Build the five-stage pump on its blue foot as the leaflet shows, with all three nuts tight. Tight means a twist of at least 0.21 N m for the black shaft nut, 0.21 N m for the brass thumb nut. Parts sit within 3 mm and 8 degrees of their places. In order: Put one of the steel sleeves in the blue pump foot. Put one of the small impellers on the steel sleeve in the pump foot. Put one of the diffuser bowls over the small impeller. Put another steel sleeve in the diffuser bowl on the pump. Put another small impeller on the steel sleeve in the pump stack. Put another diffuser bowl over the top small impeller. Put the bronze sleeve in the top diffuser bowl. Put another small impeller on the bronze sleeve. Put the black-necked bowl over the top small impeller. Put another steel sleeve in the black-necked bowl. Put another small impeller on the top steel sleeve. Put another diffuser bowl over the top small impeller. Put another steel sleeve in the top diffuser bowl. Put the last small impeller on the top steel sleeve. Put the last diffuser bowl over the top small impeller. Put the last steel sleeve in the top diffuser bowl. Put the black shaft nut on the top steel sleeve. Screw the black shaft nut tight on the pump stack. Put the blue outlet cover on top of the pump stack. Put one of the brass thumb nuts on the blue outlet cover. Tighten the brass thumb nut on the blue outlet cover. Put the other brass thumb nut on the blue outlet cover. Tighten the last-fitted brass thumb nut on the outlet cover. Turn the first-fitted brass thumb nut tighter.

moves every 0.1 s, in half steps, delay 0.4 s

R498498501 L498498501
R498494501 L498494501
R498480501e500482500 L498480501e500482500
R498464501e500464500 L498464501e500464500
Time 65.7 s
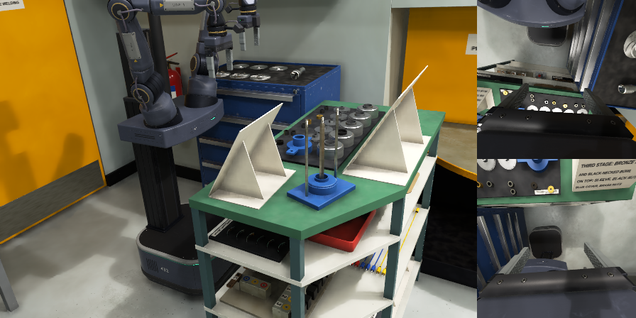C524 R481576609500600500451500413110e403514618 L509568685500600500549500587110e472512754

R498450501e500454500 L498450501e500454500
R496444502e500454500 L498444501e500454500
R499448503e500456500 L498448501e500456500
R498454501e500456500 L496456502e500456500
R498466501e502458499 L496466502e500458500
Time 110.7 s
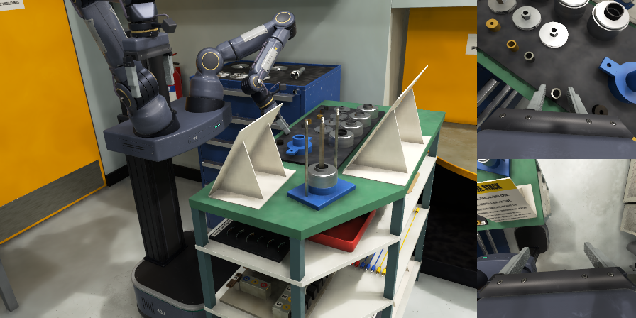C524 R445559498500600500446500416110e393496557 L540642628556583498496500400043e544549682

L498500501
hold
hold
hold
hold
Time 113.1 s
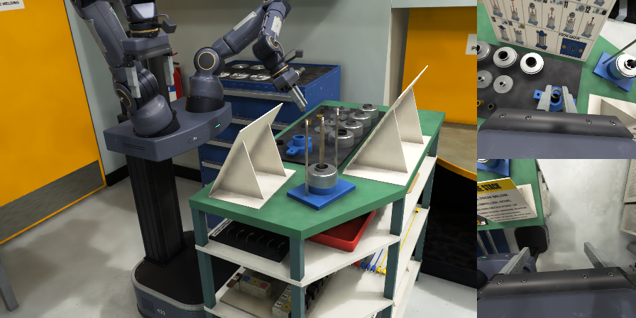C524 R445559498500600500446500416110e393496557 L551601580550583476456500410019e537529668

L519448401499526498500e505522436
L516450401500526500500e502524428
L515452399500526500500e497524422
L509462396499524498500e491526414
L497474393499520498500e483528407
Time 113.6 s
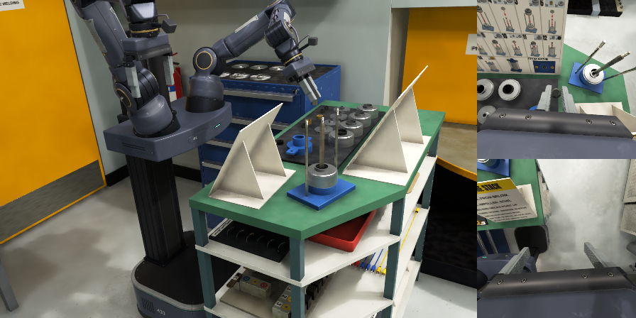C524 R445559498500600500446500416110e393496557 L557588554544583465437500422019e539534653

L487488395499512498500e472526402
L480498399e462526401
L476506416e461524414
L477508439
L484506463
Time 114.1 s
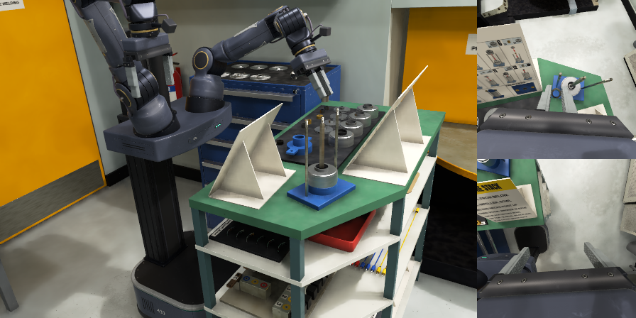C524 R445559498500600500446500416110e393496557 L558580527536583458424500435019e535540630

L492504479
L496500493
L497500499
hold
hold
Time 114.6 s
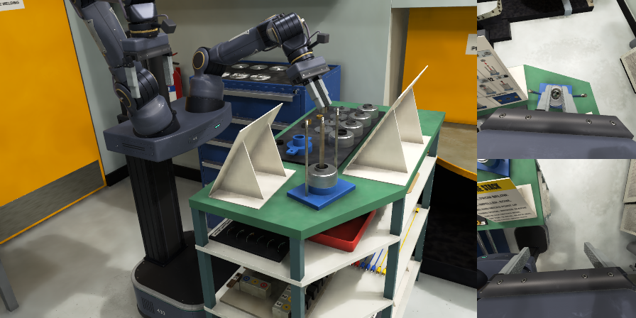C524 R445559498500600500446500416110e393496557 L554582512536583458424501436019e528544614

hold
hold
L499498506
hold
hold
L500498504
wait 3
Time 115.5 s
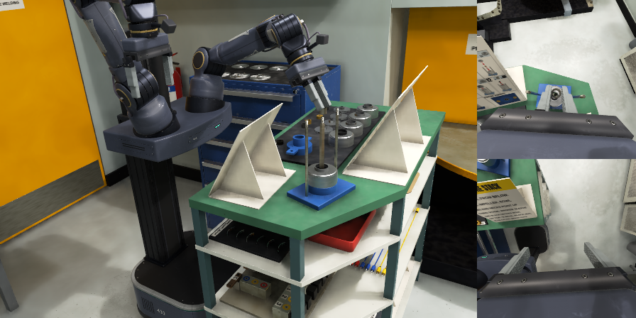C524 R445559498500600500446500416110e393496557 L553582512536583458424501436019e528544614

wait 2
L499514503498500501500
L498530504
L498544504
L499550503
L499572503e517538501
L499590503
L499606503
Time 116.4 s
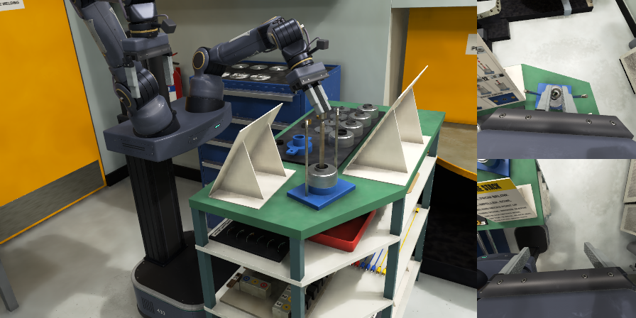C524 R445559498500600500446500416110e393496557 L553589512536583457424500435019e529546615

L499602503
L499594503e511546498
L499574503e508540497
L500552504e505530497
L499534503500500500519
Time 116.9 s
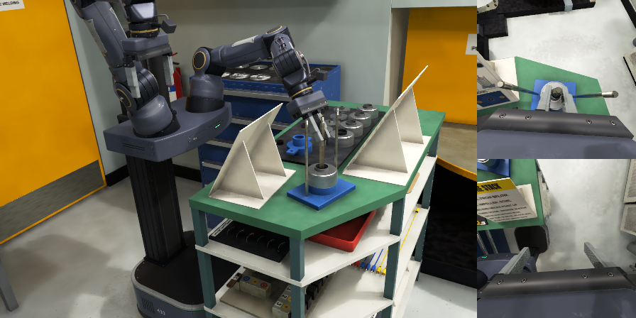C524 R445559498500600500446500416110e393496557 L553611512536583457424500435019e533556615

hold
L499502503
hold
hold
hold
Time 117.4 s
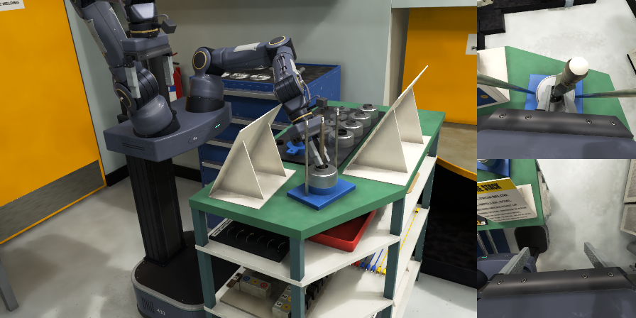C524 R445559498500600500446500416110e393496557 L553624512536583457424500435019e534562614

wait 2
L493474511
L485450521
L477422531
L471410537e505444535
L470400540e504444537
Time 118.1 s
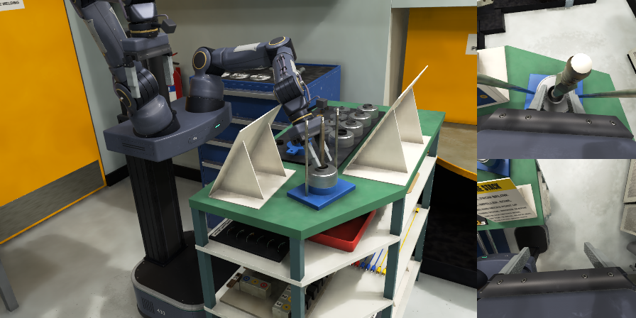C524 R445559498500600500446500416110e393496557 L553624512536583457424500435038e534561615

L472402546500498500504e502444541
L485416563500492500500e504444552
L499440583500484500500e508450563
L518470602501474502500e512458573
L529494607501470502500e512466573
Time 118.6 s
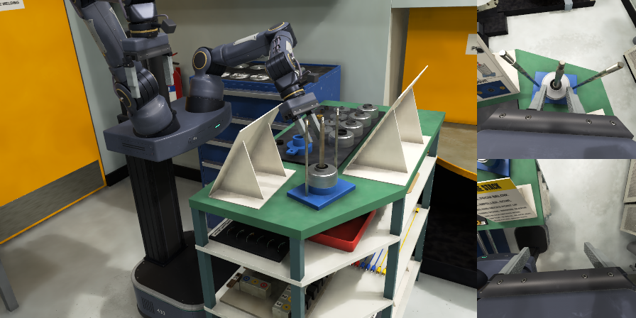C524 R445559498500600500446500416110e393496557 L547603520536583457424500435038e535547624

L536506612501468502500e510474574
L537510613500466500500e507476576
L537514613500466500500e503478573
L536516612502468499500e500480568
L536522612503468501500e499482567
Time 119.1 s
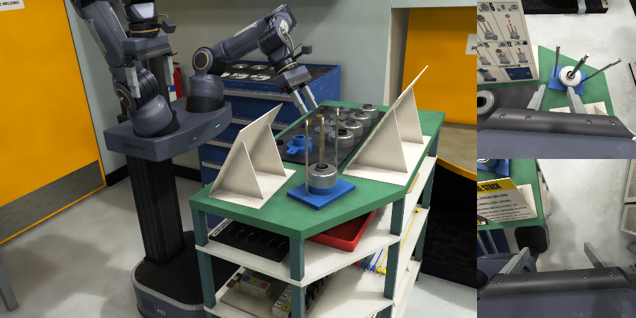C524 R445559498500600500446500416110e393496557 L550593542543583464437499422042e538536642

L533526611501468502500e496486566
L532530605500470500500e496490561
L531536603500470500500e495494557
L531540603500470500500e495496553
L531544603500470500500e495500553
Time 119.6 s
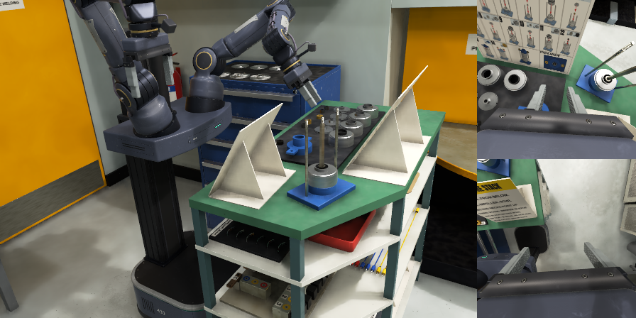C524 R445559498500600500446500416110e393496557 L559598571552583478462500407042e538531661

L529544600500472500500e494504548
L530546601503472501500e495506545
L529546600503472501500e496508543
L529550600500472500500e497512542
L525556590500480500500e499518540
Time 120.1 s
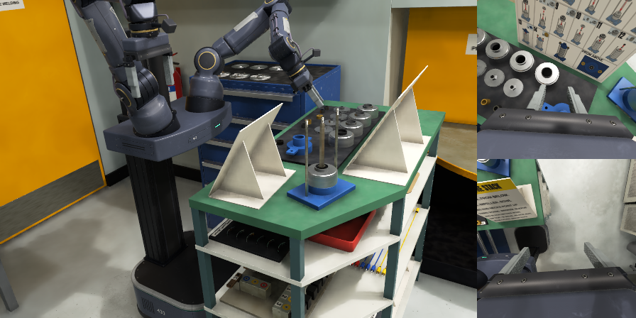C524 R445559498500600500446500416110e393496557 L568608597556583492488499401042e536530676

L522560581500488500500e501522539
L519556566e502524534
L513544548e502520527
L507530531e503516517
L503516517
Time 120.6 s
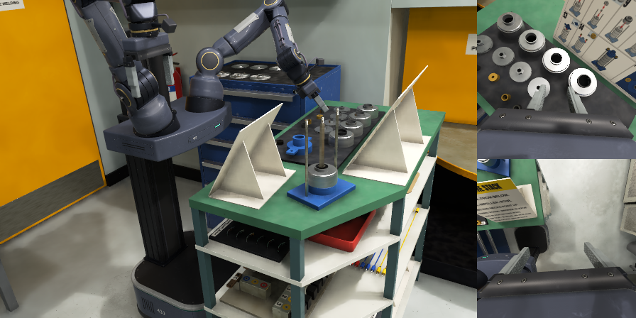C524 R445559498500600500446500416110e393496557 L575622622556583505509500400042e536534687

hold
hold
L498498501
hold
hold
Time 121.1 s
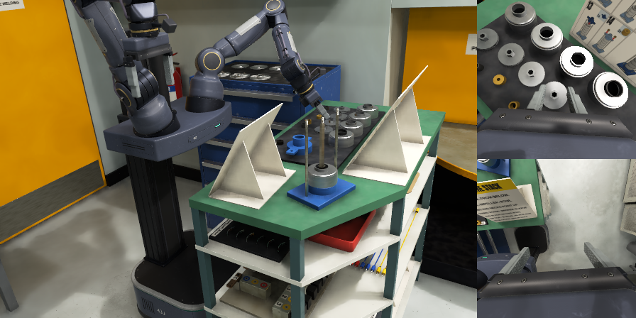C524 R445559498500600500446500416110e393496557 L578631631556583506511500401042e536537691

hold
L499498498
L498498497
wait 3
L497524502500498500500
L497546502
